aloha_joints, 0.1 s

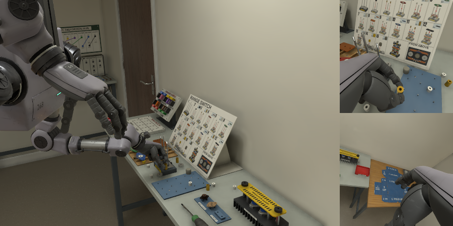R joints 33 99 135 -87 80 -135, 325 -310 514, 0 0 -100, 100 0 0, 96, tips 15 -12 123, 26 105 124, 5 106 125, -16 106 122, -40 102 103. L joints -27 2 116 -26 -52 97, 367 335 81, 52 -25 -82, -31 -95 10, 2, tips 14 -33 124, 21 -56 126, 5 -44 67, -12 -41 60, -27 -39 54. Torso joints 683. Base. Camera 554 -887 752, -12 94 -33, 99 11 -4
[-0.468, 0.043, 2.016, -0.460, -0.914, 1.690, 0.02, 0.014, -0.033, 0.124, 0.021, -0.056, 0.126, 0.005, -0.044, 0.067, -0.012, -0.041, 0.060, -0.027, -0.039, 0.054, 0.568, 1.730, 2.349, -1.511, 1.403, -2.362, 1.00, 0.015, -0.012, 0.123, 0.026, 0.105, 0.124, 0.005, 0.106, 0.125, -0.016, 0.106, 0.122, -0.040, 0.102, 0.103, 0.683, 0.000, 0.000, 0.000]

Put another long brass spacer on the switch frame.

[-0.446, 0.030, 2.089, -0.542, -1.070, 1.803, 0.00, 0.015, -0.039, 0.122, 0.020, -0.050, 0.124, 0.005, -0.044, 0.068, -0.011, -0.041, 0.059, -0.027, -0.039, 0.054, 0.568, 1.730, 2.349, -1.511, 1.404, -2.362, 1.00, 0.015, -0.012, 0.123, 0.026, 0.105, 0.124, 0.005, 0.106, 0.125, -0.016, 0.106, 0.122, -0.040, 0.102, 0.103, 0.683, 0.000, 0.000, 0.000]
